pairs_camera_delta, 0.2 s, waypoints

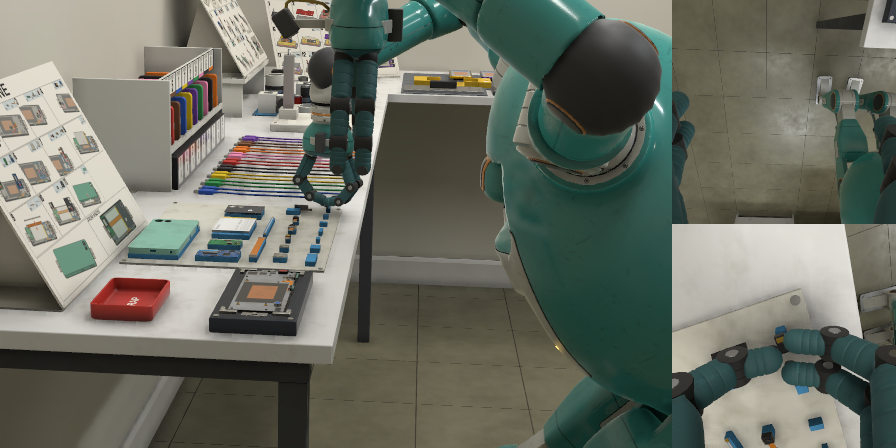R -15 -32 1922, -2 96 27, 94 11 -33, 0, tips 0 -10 130, 12 8 132, -12 5 130. L 20 -80 1106, -2 96 26, 9 -26 96, 126, tips 0 75 145, 12 -74 147, -12 -74 147. Base. Camera 1251, 2 -96 -26

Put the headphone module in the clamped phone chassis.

R: position x=-1 y=-8 z=-13 thumb thumb_x=+0 thumb_y=+2 thumb_z=-1 index index_x=+0 index_y=-4 index_z=-2 middle middle_x=+0 middle_y=+0 middle_z=+0 | L: position x=+0 y=+0 z=+0 | base forward=+0 left=+0 turn_left=+0.0
